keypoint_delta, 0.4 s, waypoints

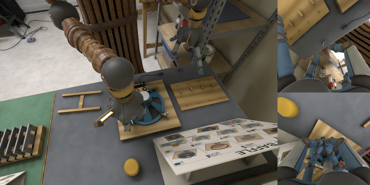R -61 530 226, 0 100 1, 0 -1 100, 17, tips 0 -18 179, 18 0 179, 0 18 179, -18 0 179. L 228 515 578, 0 100 0, -93 0 -36, 46, tips 0 32 178, 146 0 158, 0 -33 179, -143 0 160. Base. Camera 621, -3 83 56, 100 4 0

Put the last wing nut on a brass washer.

R500500500i500500500m500501500r500500500 L500500500456500484544500517t500533507i485500511m500467506r512500508 B500500500
